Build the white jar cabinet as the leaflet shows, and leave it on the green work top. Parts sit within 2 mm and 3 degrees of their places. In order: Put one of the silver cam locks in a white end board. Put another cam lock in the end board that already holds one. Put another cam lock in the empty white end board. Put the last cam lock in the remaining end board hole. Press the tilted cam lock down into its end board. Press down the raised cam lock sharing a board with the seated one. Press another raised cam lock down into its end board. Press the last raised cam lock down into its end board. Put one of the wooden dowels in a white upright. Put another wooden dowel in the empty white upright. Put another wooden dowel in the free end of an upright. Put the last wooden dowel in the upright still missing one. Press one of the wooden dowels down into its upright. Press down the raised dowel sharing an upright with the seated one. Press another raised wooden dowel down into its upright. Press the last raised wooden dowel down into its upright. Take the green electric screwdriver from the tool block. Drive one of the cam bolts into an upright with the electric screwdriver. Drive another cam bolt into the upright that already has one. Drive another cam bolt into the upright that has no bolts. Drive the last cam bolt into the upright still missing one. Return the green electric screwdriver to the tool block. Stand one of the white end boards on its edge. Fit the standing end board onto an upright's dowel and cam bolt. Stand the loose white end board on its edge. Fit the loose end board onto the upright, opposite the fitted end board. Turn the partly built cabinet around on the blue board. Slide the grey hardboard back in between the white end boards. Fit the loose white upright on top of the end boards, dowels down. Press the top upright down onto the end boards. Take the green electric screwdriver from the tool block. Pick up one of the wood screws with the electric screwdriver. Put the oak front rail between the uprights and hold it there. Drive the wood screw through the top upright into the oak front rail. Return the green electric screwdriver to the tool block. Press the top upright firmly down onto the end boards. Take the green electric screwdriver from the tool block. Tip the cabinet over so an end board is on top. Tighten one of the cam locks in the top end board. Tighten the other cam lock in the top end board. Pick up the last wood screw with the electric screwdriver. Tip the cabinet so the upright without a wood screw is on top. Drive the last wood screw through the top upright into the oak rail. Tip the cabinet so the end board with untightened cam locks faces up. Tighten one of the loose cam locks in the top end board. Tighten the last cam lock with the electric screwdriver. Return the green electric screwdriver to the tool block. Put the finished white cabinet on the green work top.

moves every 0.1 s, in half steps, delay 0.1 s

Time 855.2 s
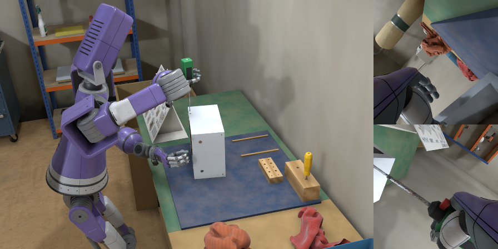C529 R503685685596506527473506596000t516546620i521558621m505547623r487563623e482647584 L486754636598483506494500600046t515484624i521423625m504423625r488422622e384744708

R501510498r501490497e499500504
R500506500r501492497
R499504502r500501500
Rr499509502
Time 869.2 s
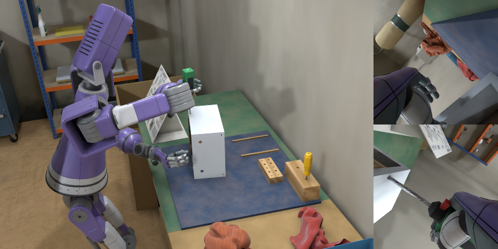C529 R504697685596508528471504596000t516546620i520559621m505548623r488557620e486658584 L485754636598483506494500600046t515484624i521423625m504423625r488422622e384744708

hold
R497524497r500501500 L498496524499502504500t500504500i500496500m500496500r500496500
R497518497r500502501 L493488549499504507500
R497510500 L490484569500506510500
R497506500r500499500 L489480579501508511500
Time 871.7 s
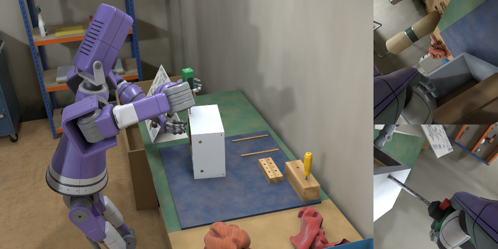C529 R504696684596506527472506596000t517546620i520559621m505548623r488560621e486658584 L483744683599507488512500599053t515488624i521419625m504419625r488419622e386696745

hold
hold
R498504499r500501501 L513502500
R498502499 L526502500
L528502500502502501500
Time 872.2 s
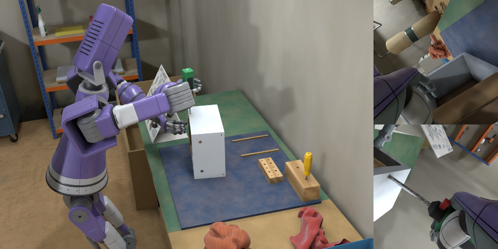C529 R503696684596506527472506596000t517546620i520559621m505548623r488557620e486658584 L483744683599507488512500599053t515488624i521419625m504419625r488419622e387696745

Rr500502501 L523502498
L520502498500500500500
L518502497
hold
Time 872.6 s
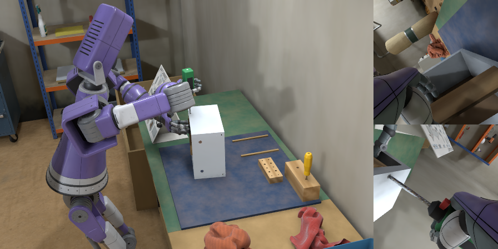C529 R503696684596506527473506596000t517546620i520559621m505548623r488559622e486658584 L489745683599508487513500599053t515488624i521419625m504419625r488419622e390699744

L504502501
hold
Lt500494500i500505500m500505500r500505500
hold
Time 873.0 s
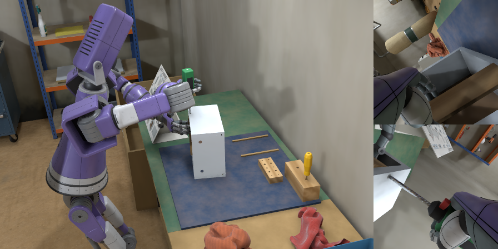C529 R503696684596506527473506596000t517546620i520559621m505548623r488560622e486658584 L490745683599508488512500599053t515488624i521419625m504419625r488419622e391700744

Li500505500m500505500r500505500
L499500502t500495500m500501500
Lt501485498i500508499m500504499
Lt500498500i500502500m500502500
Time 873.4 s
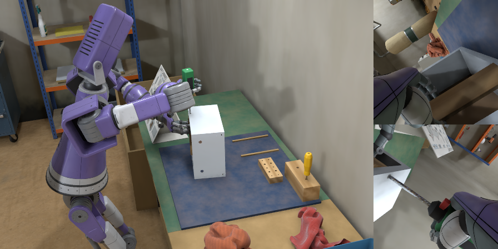C529 R503696684596506527473506596000t517546620i520559621m505548623r488560622e486658584 L490745683599508488512500599042t515482624i521424625m504424625r488424622e391700744

Lt500502500i500499500m500501500
Lt500504500
Lt502481496i500511498m500505499r500506500
L500500497t504461486i499523494m500511497r500507500
Lt506449475i499530490m500516495
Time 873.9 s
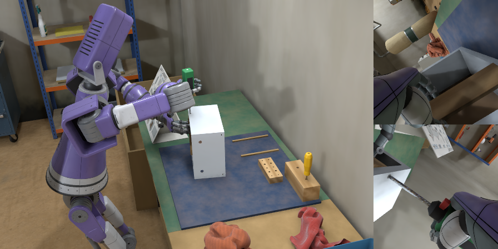C529 R503696684596506527473506596000t517546620i520559621m505548623r488560622e486658584 L490745683599508488513500599038t515479624i521427625m504426625r488425622e391699744

L499500494r500509498
Lt506450474i500530489m501516494r501510497
Lt506451475i500529490m501515495
L501500493t506454478i499526491m501513495r501508498
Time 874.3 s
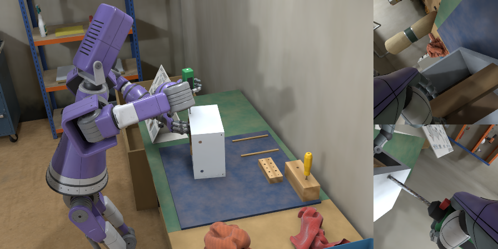C529 R503696685596507527473506596000t517546620i520559621m505548623r488560622e486658584 L490745683599508488513500599033t515477624i522429625m504428625r488428622e391699744

L499502492t504459483i498522493m500511497r500506499
Lt503465487i499518495m500508497r500504499
Lt503470490i499515496m500506498
Lt502474492i499512497
Lt504460484i499520494m500509497r500505499
L499500494t506449474i499527490m500513496r500507498
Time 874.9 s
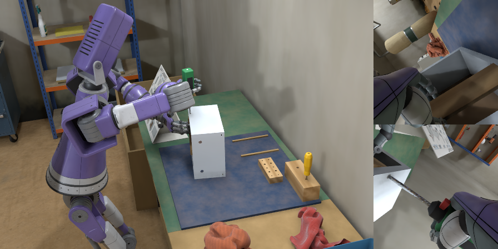C529 R503696685596507527472506596000t517546620i520559621m505548623r488560622e486658584 L490745682599508488512500599034t515478624i519430625m504429625r487429622e391700744

Lt507448473i499528490
Lt507447472i500530489m501515495
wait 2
L499500494i498529489
hold
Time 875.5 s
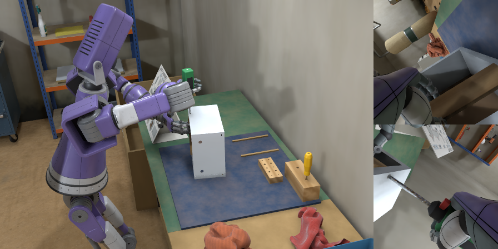C529 R503696685596507527472506596000t517546620i520559621m505548623r488560622e486658584 L490745682599508488512500599033t515478624i522430625m505429625r487429621e391700744

L500500497
hold
L500498497500498500500
L500498497500494500500
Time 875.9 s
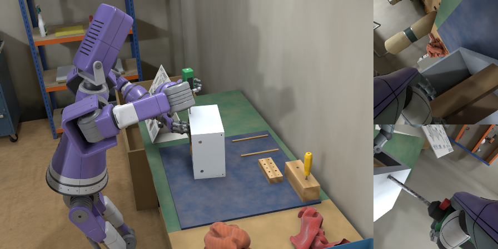C529 R503696685596507527472506596000t517546620i520559621m505548623r488560622e486658584 L490745682599508488512499599033t514478624i518430625m504429625r487429621e391700744

L500500497497494500500
L500500497497494500500
L500498497498494499500
L500498497498494499500
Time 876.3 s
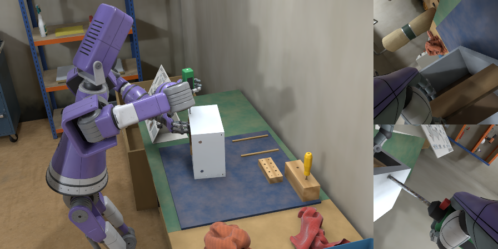C529 R503696684596507527472506596000t517546620i520559621m505548623r488560622e486658584 L490745682599508492508499600034t514478624i518430625m504429625r487429621e390700744

L500498497498494499500
L500498497500492500500
L500498497499492502500
L500498497497492500500
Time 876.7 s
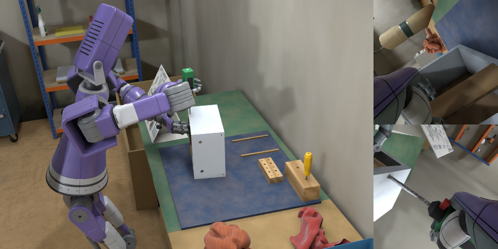C529 R503696685596507527472506596000t517546620i520559621m505548623r488560622e486658584 L490745682600508495505499600034t515479624i518430625m504429624r487430621e389701744

Rt503536476 L501500498498492499500
L501500498
hold
hold
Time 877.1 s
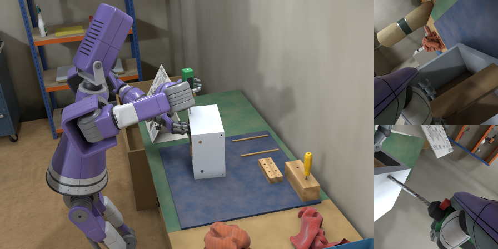C529 R503696685596507527472506596000t516546620i520559621m505548623r488560622e486658584 L490745682600508498502499600034t514479624i518430625m504430624r487430621e389703743

hold
L501498498499494502500
L501498498499492502500
L501500498498490499500m500514496r501505499e486522491
L504500498498490499500
